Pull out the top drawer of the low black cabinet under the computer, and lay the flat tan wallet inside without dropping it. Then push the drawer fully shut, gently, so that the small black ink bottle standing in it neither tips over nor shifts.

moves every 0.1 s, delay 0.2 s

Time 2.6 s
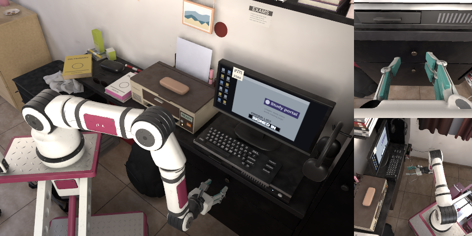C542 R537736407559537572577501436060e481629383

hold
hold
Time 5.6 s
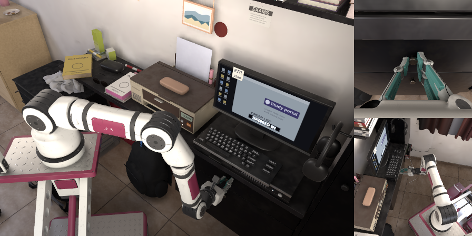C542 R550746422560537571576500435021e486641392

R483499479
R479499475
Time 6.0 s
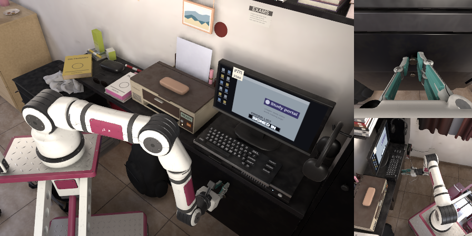C542 R544746415560537571576500435021e485640388

R474499470
R474499471
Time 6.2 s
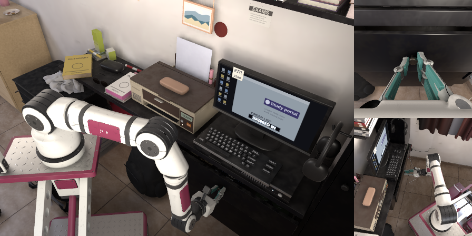C542 R539746409560537571576500435021e483639384

R474499471
R474499471
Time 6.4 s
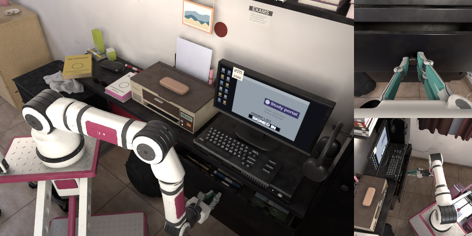C542 R534746403560537571576500435021e481639380

R475499473
R478499476
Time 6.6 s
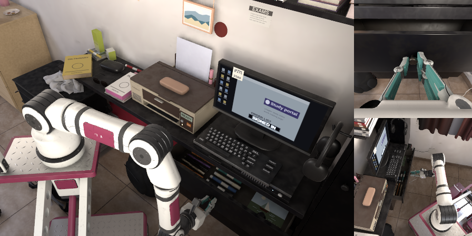C542 R528746396560537571576500435021e480639376

R482499481
R485499484
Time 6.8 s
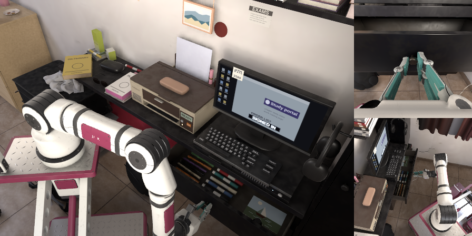C542 R524746391560537571576500435021e477639372

R489499490
R493499494
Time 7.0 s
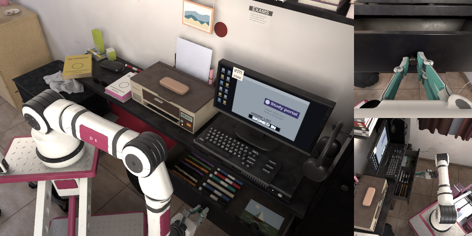C542 R520746387560537571576500435021e476640369

hold
R497499499
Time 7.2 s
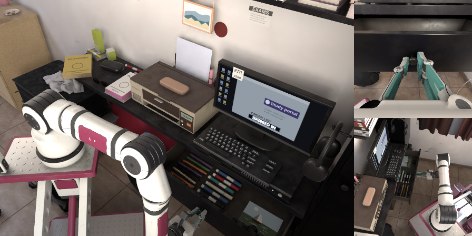C542 R519746385560537571576500435021e475640368

hold
hold
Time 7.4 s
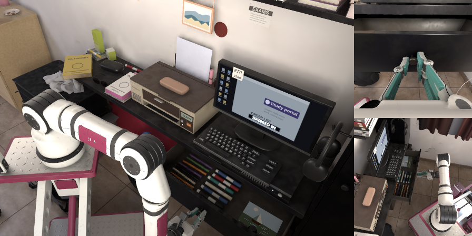C542 R518746384560537571576500435021e475640367

R499499500
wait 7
R499499500500500500527
hold
R500498500
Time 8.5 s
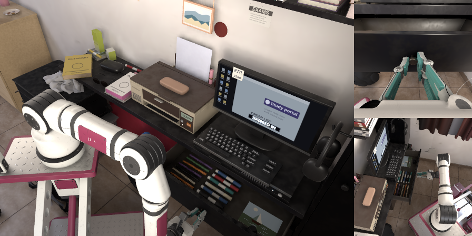C542 R518746384561537570576500435021e475640367

hold
hold
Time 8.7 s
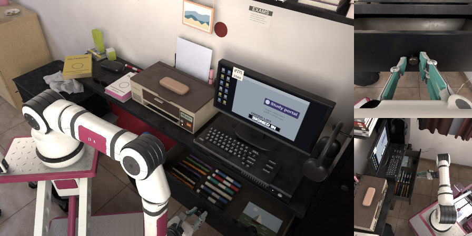C542 R518747384560537570576500435043e475640367

R495495495
R487491489499500500500
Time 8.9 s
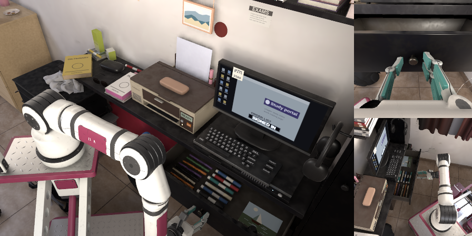C542 R518746384560537570576500435048e475640367

R482483491496499501500
R480473498493497501503
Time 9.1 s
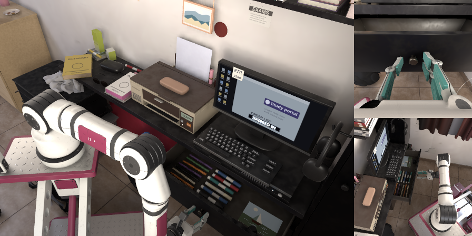C542 R518746384560537571576500435048e474639367

R479464507489496502500
R478457515487494502500
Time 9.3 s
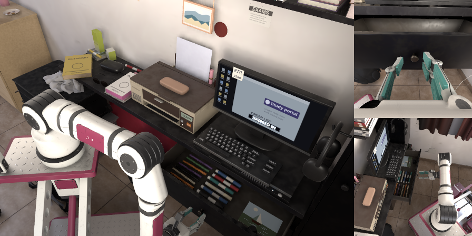C542 R514743381560539570576499435048e474635366

R481455522486493503500
R485455525486492503500
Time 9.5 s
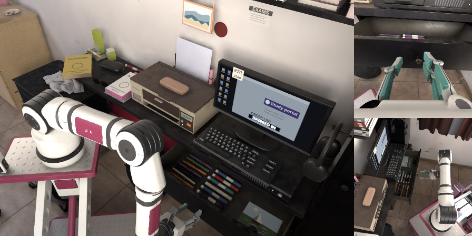C542 R509735383558546568578495437051e474624370

R488456529486491502500
R490457532487491502500
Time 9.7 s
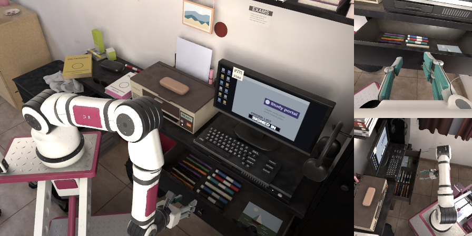C542 R505725387553554565581490442051e473609377

R492458535487491502500
R494460536487490502504
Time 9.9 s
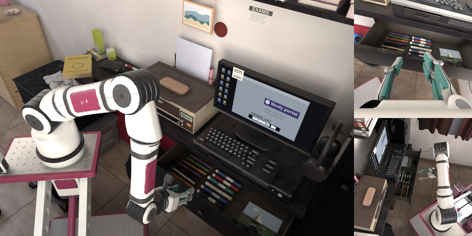C542 R502716393549562562584485448051e471596387

R495461539487489502500
R496463539488490502506
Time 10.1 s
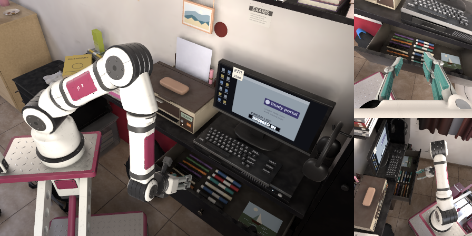C542 R500707400544569558588482455051e466584398

R497464541488490501500
R497466543488489501505
